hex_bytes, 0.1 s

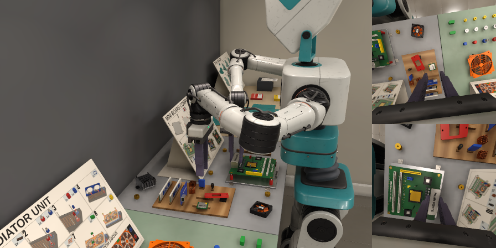R 185 662 1312, 0 100 1, -95 0 31, 27. L 34 554 1034, 0 100 0, -31 0 -95, 40. Base. Camera 722, -1 36 93, 100 3 0

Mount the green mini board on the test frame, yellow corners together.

7FE802820800800800FF0800800800800800800B0C800800800
